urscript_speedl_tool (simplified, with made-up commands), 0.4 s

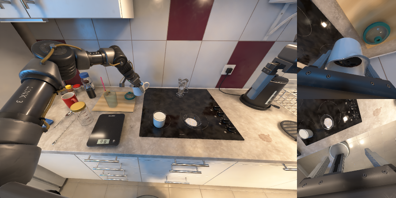R 351 164 212, 0 100 0, 98 0 -19, 110. L -69 398 611, 36 90 25, -61 2 79, 86. Base. Head 11 39. Camera 514, 0 63 78, 100 0 0

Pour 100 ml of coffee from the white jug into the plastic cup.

right: speedl(in_tool([0.000, 0.000, 0.000, 0.00, 0.00, 0.00]), a=5)
right: rq_move(0)
left: speedl(in_tool([0.126, 0.102, -0.122, -0.07, -0.14, -0.27]), a=5)
left: rq_move(83)
set_base([0.000, 0.000, 0.000])
set_head([0.00, 0.00])
